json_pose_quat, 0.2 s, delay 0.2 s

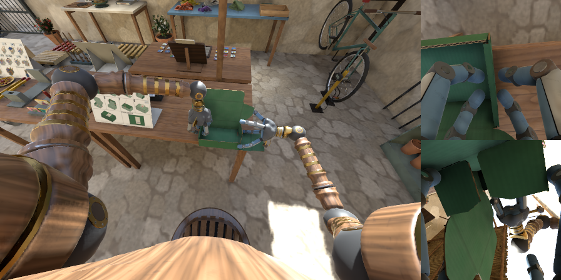R 644 -127 910, 16 98 -13, -43 19 88, 195, tips 0 -108 178, 114 0 176, 0 113 177, -114 0 177. L 633 118 868, 0 0 -100, -62 79 0, 36, tips 0 29 175, 27 0 174, 2 -26 174, -26 2 174. Base. Camera 107 7 1544, 56 6 -83, 10 -99 0
{"right": {"position": [0.644, -0.127, 0.910], "rotation": [0.207, -0.116, 0.744, 0.625], "gripper": 0.195, "thumb": [0.000, -0.108, 0.178], "index": [0.114, 0.000, 0.176], "middle": [0.000, 0.113, 0.177], "ring": [-0.114, 0.000, 0.177]}, "left": {"position": [0.633, 0.118, 0.868], "rotation": [0.001, -0.325, 0.946, 0.000], "gripper": 0.036, "thumb": [0.000, 0.029, 0.175], "index": [0.027, 0.000, 0.174], "middle": [0.002, -0.026, 0.174], "ring": [-0.026, 0.002, 0.174]}, "base": [0.000, 0.000, 0.000]}

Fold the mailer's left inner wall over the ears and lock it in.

{"right": {"position": [0.644, -0.128, 0.905], "rotation": [0.200, -0.109, 0.747, 0.624], "thumb": [0.000, -0.123, 0.172], "index": [0.111, 0.000, 0.178]}, "left": {"position": [0.627, 0.118, 0.903], "rotation": [0.000, -0.182, 0.983, -0.001], "gripper": 0.066, "thumb": [0.000, 0.043, 0.179], "index": [0.043, 0.000, 0.178], "middle": [0.000, -0.043, 0.179], "ring": [-0.043, 0.000, 0.178]}}
